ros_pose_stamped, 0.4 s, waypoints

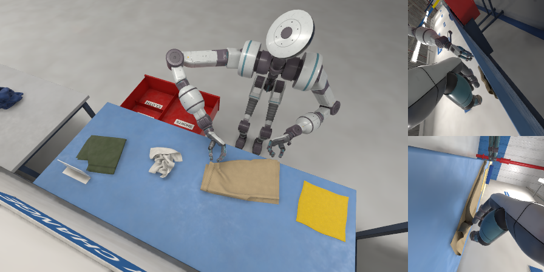R 727 -201 862, 91 12 -39, -12 99 2, 23, tips 21 36 153, 30 80 155, 6 80 155. L 552 168 843, 98 13 13, -14 99 0, 23, tips 21 -36 153, 30 -80 155, 6 -80 155. Base. Camera 1278 -48 2011, -50 -21 -84, -36 93 -2
right_pose: {position: {x: 0.7273, y: -0.2013, z: 0.8620}, orientation: {x: -0.045, y: 0.833, z: 0.040, w: 0.550}}
right_gripper: {position: 0.0234}
right_thumb: {thumb_x: 0.0212, thumb_y: 0.0362, thumb_z: 0.1532}
right_index: {index_x: 0.0300, index_y: 0.0799, index_z: 0.1548}
right_middle: {middle_x: 0.0061, middle_y: 0.0802, middle_z: 0.1546}
left_pose: {position: {x: 0.5518, y: 0.1682, z: 0.8430}, orientation: {x: -0.043, y: 0.657, z: 0.053, w: 0.751}}
left_gripper: {position: 0.0235}
left_thumb: {thumb_x: 0.0208, thumb_y: -0.0362, thumb_z: 0.1531}
left_index: {index_x: 0.0296, index_y: -0.0802, index_z: 0.1545}
left_middle: {middle_x: 0.0060, middle_y: -0.0799, middle_z: 0.1547}
base: {forward: 0.0000, left: 0.0000, turn_left: 0.000}

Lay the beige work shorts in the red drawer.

right_pose: {position: {x: 0.7035, y: -0.2131, z: 0.8733}, orientation: {x: -0.047, y: 0.850, z: 0.037, w: 0.523}}
right_gripper: {position: 0.0296}
right_thumb: {thumb_x: 0.0210, thumb_y: 0.0322, thumb_z: 0.1532}
right_index: {index_x: 0.0300, index_y: 0.0841, index_z: 0.1548}
right_middle: {middle_x: 0.0061, middle_y: 0.0834, middle_z: 0.1546}
left_pose: {position: {x: 0.5377, y: 0.1919, z: 0.8461}, orientation: {x: -0.044, y: 0.693, z: 0.051, w: 0.718}}
left_gripper: {position: 0.0298}
left_thumb: {thumb_x: 0.0211, thumb_y: -0.0321, thumb_z: 0.1531}
left_index: {index_x: 0.0296, index_y: -0.0834, index_z: 0.1544}
left_middle: {middle_x: 0.0060, middle_y: -0.0841, middle_z: 0.1547}
base: {forward: 0.0001, left: 0.0000, turn_left: 0.000}
